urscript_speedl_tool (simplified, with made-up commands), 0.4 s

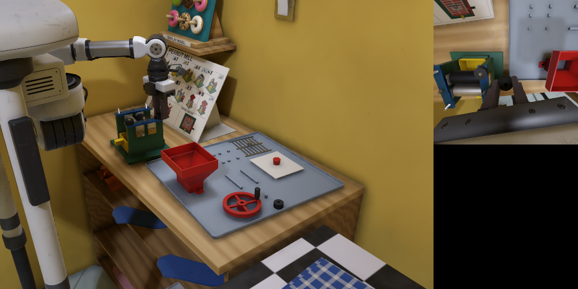R -183 523 1244, 0 100 0, 70 0 -72, 26. Base. Camera 693, 0 46 89, 100 -1 0

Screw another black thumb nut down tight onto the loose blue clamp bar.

speedl(in_tool([0.025, -0.060, -0.050, -0.01, 0.00, -1.42]), a=5)
rq_move(255)
set_base([0.000, 0.000, 0.000])
